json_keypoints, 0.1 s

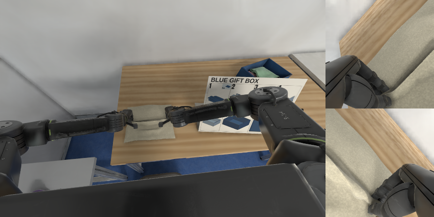R 453 -72 17, 1 0 -100, 99 14 1, 4, tips 13 28 106, 17 44 106, 4 44 106, -11 39 102, -24 40 92. L 457 139 16, 1 0 -100, -99 14 -1, 4, tips 12 -27 105, 18 -43 106, 3 -44 106, -11 -38 103, -23 -40 92. Base. Head -6 57. Camera 122 -7 642, 54 -5 -84, -10 -99 0
{"right": {"points": [452.5, -72.6, 137.1, 441.3, -74.1, 17.1, 465.0, -70.8, 17.2], "thumb": [12.7, 27.8, 105.7], "index": [17.4, 44.5, 106.1], "middle": [4.0, 44.2, 105.9], "ring": [-10.9, 38.7, 102.4], "little": [-23.5, 40.2, 92.1]}, "left": {"points": [456.2, 139.1, 136.5, 444.9, 140.4, 16.4, 468.8, 137.0, 16.6], "thumb": [12.2, -26.9, 105.4], "index": [17.9, -43.5, 105.9], "middle": [3.2, -43.8, 106.0], "ring": [-11.1, -38.2, 102.7], "little": [-23.4, -40.2, 92.1]}, "base": [0.0, 0.0, 0.000], "head": [-0.101, 1.001]}

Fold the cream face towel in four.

{"right": {"points": [453.6, -74.3, 147.3, 444.4, -74.5, 27.2, 464.2, -71.7, 27.4], "thumb": [14.2, 45.0, 100.0], "index": [16.8, 36.0, 103.0], "middle": [4.1, 39.4, 103.9], "ring": [-10.8, 38.4, 102.3]}, "left": {"points": [457.8, 140.4, 146.6, 448.2, 140.2, 26.6, 468.0, 137.4, 26.6], "thumb": [14.1, -43.1, 100.4], "index": [16.9, -35.0, 102.8], "middle": [3.5, -39.5, 104.1], "ring": [-11.0, -37.7, 102.5], "little": [-23.4, -40.1, 92.1]}, "base": [0.0, 0.1, 0.000]}
